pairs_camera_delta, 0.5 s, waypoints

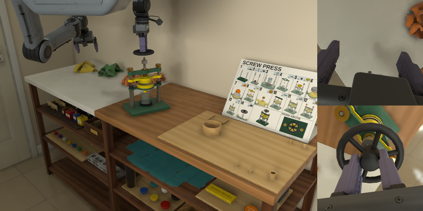R -75 -285 1450, 2 91 40, -14 40 -90, 30. L -407 -320 1666, -1 53 85, 100 -7 5, 94. Base. Camera 648, -2 -92 -40

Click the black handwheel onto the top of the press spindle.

R: position x=+1 y=+6 z=+5 rotation rx=-0.4 ry=-0.5 rz=-0.2 grip=-30 | L: position x=+0 y=+0 z=+0
